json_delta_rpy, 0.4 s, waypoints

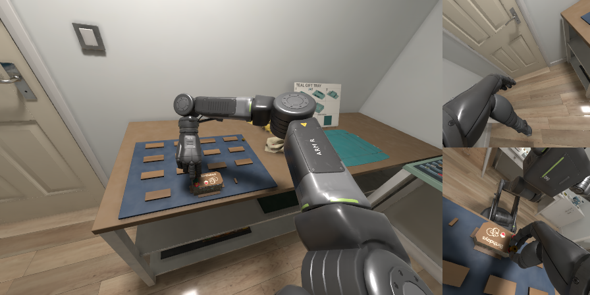R 464 -227 76, 0 0 -100, -89 45 0, 10, tips 15 34 124, 24 59 125, 6 60 125, -10 40 59, -21 39 54. L 405 450 289, 0 0 -100, -100 0 0, 96, tips 15 12 123, 21 -106 124, 4 -106 125, -13 -107 122, -28 -104 102. Base. Head -38 30. Camera 153 -54 470, 59 -53 -61, -60 -79 11

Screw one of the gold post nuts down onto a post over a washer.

{"right": {"position": {"x": -1.3, "y": -0.9, "z": 0.1}, "rotation": {"roll": 0.1, "pitch": -0.2, "yaw": -55.9}, "grip": 0.00, "thumb": {"thumb_x": 0.7, "thumb_y": 9.5, "thumb_z": -2.4}, "index": {"index_x": -1.4, "index_y": -5.5, "index_z": -1.7}, "middle": {"middle_x": 0.0, "middle_y": -3.8, "middle_z": -1.8}, "ring": {"ring_x": -1.0, "ring_y": 1.7, "ring_z": -2.8}, "little": {"little_x": 0.2, "little_y": 0.4, "little_z": -0.7}}, "left": {"position": {"x": -0.2, "y": 0.4, "z": -0.1}, "rotation": {"roll": 0.0, "pitch": -0.1, "yaw": 0.0}}, "base": {"forward": -0.2, "left": 0.2, "turn_left": 0.0}}
